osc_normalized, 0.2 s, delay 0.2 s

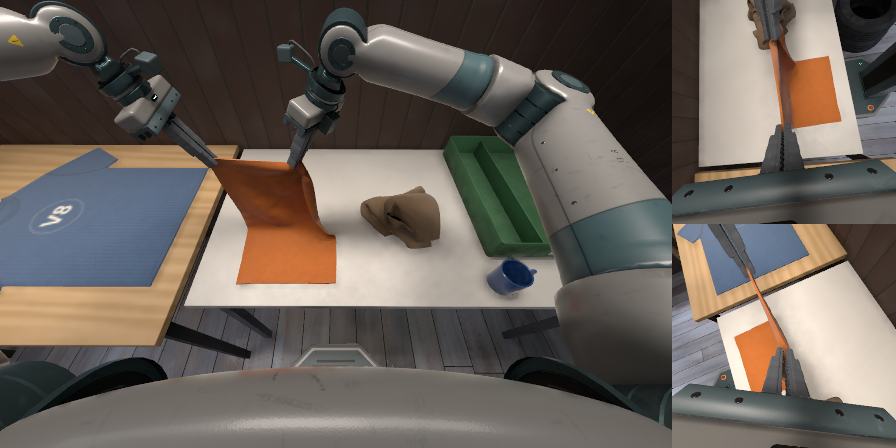R 568 100 285, 7 43 -90, 85 -50 -17, 6. L 566 303 287, 7 -36 -93, -100 -3 -7, 3. Base. Head 0 54. Camera 129 2 639, 58 0 -82, 0 -100 0

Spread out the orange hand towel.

[0.120, -0.009, -0.117, 0.004, -0.005, -0.062, 0.93, 0.122, -0.010, -0.123, 0.029, -0.030, 0.005, 1.00, 0.000, 0.000, 0.000, 0.000, 0.000]
